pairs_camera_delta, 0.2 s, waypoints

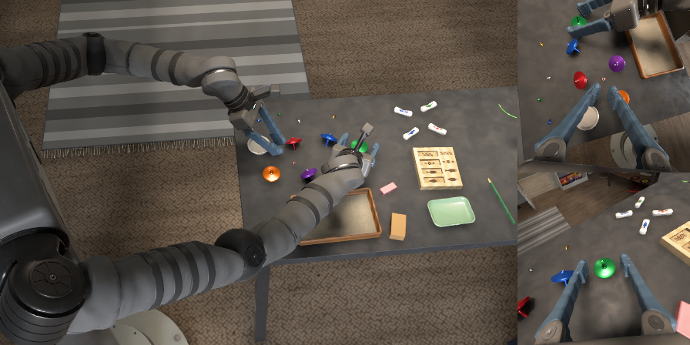R 261 -71 1519, 30 -30 90, 92 33 -20, 65. L 46 -68 1458, 54 59 60, -26 80 -54, 15. Camera 1235, 1 -56 -83

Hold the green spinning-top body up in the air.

R: position x=+1 y=+0 z=+1 rotation rx=-0.1 ry=+0.2 rz=+0.0 | L: position x=+0 y=+0 z=+0
